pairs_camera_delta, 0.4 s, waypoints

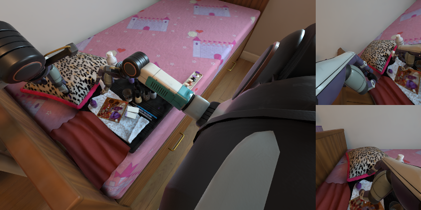R -243 -77 630, -54 70 47, -54 -72 44, 27, tips 15 16 122, 15 79 123, 6 36 87, -8 31 79, -18 32 70. L -290 -59 450, 2 51 86, 65 64 -40, 15, tips 15 -29 122, 23 -60 122, 6 -58 122, -8 -29 64, -17 -31 56. Camera 615, 0 -59 -81

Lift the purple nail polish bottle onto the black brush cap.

R: position x=-22 y=+7 z=+30 rotation rx=-9.5 ry=-4.8 rz=+9.1 grip=+1 thumb thumb_x=+0 thumb_y=+0 thumb_z=+0 index index_x=+0 index_y=+0 index_z=+0 middle middle_x=+0 middle_y=+0 middle_z=+0 ring ring_x=+0 ring_y=+0 ring_z=+0 little little_x=+0 little_y=+0 little_z=+1 | L: position x=+4 y=+15 z=-14 rotation rx=-3.7 ry=-3.8 rz=-3.7 grip=-14 thumb thumb_x=+1 thumb_y=-13 thumb_z=-4 index index_x=-1 index_y=+4 index_z=-1 middle middle_x=+0 middle_y=+6 middle_z=-3 ring ring_x=+0 ring_y=+0 ring_z=-1 little little_x=+1 little_y=+0 little_z=+0
